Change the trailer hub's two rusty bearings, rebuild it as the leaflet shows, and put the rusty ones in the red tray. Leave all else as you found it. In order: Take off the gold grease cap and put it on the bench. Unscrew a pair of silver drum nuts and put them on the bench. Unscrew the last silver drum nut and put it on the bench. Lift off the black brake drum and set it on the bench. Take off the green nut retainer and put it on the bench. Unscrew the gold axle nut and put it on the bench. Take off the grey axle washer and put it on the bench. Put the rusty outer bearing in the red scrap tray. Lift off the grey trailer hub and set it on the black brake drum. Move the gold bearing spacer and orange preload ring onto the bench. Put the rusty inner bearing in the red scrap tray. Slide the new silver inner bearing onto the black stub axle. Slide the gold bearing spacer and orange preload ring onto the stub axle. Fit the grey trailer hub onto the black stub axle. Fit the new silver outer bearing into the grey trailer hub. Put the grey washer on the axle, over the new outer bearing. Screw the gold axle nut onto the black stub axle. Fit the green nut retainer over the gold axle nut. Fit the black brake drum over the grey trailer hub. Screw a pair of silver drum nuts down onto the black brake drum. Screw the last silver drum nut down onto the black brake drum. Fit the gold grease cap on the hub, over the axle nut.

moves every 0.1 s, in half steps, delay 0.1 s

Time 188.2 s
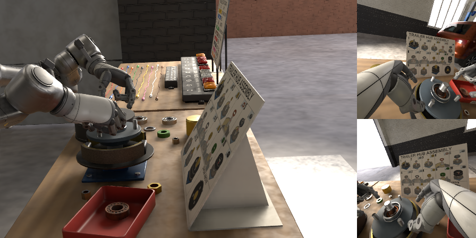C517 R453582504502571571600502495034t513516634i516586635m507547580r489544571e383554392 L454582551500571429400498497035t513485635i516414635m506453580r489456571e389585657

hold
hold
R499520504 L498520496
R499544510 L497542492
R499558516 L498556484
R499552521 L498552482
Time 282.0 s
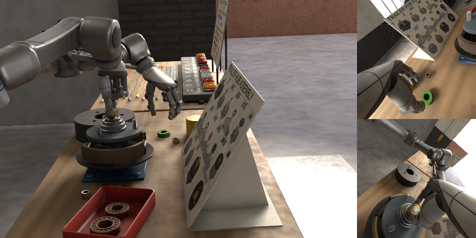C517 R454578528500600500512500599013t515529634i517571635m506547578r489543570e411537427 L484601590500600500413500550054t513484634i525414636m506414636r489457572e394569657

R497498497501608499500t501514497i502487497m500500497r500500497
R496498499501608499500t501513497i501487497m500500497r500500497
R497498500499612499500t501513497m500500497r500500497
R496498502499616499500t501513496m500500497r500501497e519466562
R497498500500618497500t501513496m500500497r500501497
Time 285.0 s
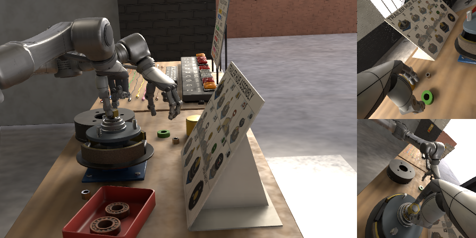C517 R454578527500600499533501594013t515530634i517572635m507547577r489544568e410536425 L484601590500600500413500550054t513484634i525414636m506414636r489457572e394569657

R497498500501614499500t501514496m500500497r500500497
R497498500501616499500t501514496m500500497r500501497
R497500500500618497500t501514496m500500497r500501497
R499498501499620499500t501514496m500500497r500501497e528464590
R497498503499620499500t501514496m500500497r500501497e523448610
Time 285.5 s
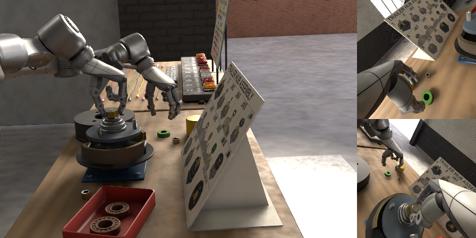C517 R454579527499600501598501522013t515530634i517571635m507547572r489545563e410527431 L484601590500600500413500550054t513484634i525414636m506414636r489457572e394569657

R499498501497620500500t501514496m500501497e517446618
R499498501496596499500t501507499i501494499m500500499r500500499
R499498501496552499500t500501500i500501500m500500502r500499502
Rt500499500
R499498499499504499500i500501500
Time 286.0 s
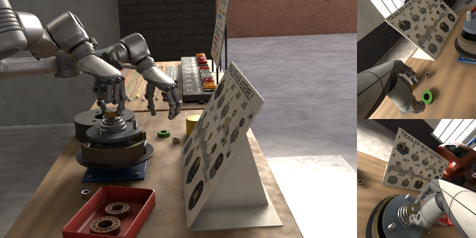C517 R454578528500600500586500449015t515528634i517572635m507547570r489545562e413517453 L484601590500600500413500550054t513484634i525414636m506414636r489457572e394569657

R497498497500476500500
R499498499500432500500t500500499i500501500
R498500496500396500500t499496500i500505500e485530403
R497498494500382500500t499494500i500506500m500500504r500499504
R497498494503380500500t499494500m500500506r500499506
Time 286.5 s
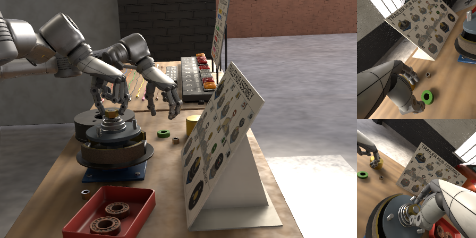C517 R454579528499600499600500497020t514525634i517576635m507547571r489544563e412520443 L484601590500600500413500550054t513484634i525414636m506414636r489457572e394569657

R497498497503380500500t500497500m500500507r500499506e477542414
R499498499503382500500r500500504
R500496497503388500500t500501500m500500503
R500496497504392501500t501504500i500498500r500500502
R500498497504392501500t501507500i499494500e523566505
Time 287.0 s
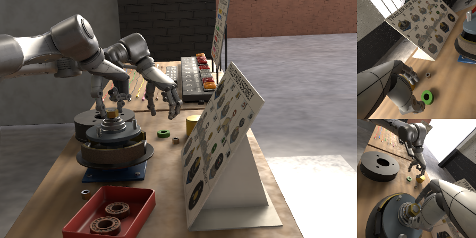C517 R454579527500600498555502584025t514522634i517579635m507547579r489543570e407528425 L484601590500600500413500550054t513484634i525414636m506414636r489457572e394569657

R499496501504400501500t502510500i500491500
R497498500504436501500t500502500i500498500
Rt500505499i501494499m500500499r500500498
Rt500510497i501491497m500500496r500500497
Rt501512497i502488497r500500497
